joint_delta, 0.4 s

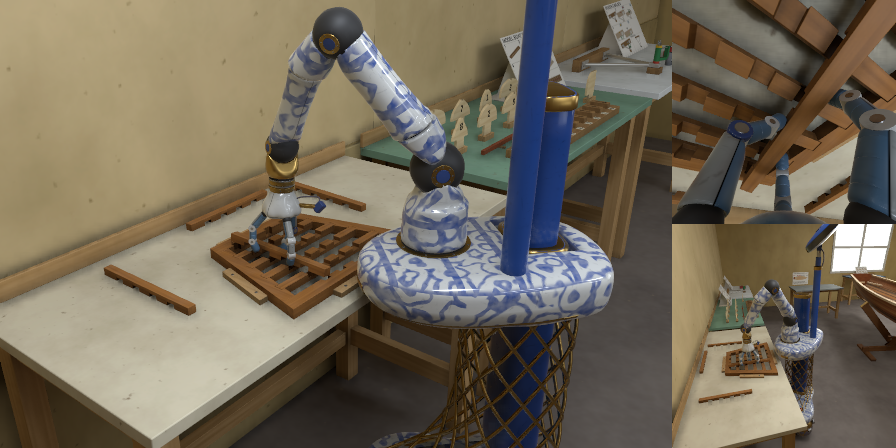R joints 3 31 -33 128 43 31 -112, 377 -171 47, 6 5 -100, 73 68 8, 68, tips 0 -5 146, 54 28 147, -54 28 146. Torso joints 592. Base. Camera 472 1311 791, -14 -90 -42, -99 16 -1

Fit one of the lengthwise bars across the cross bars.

R506513506493503501500485t500510495i495490500m504492500 B500500500
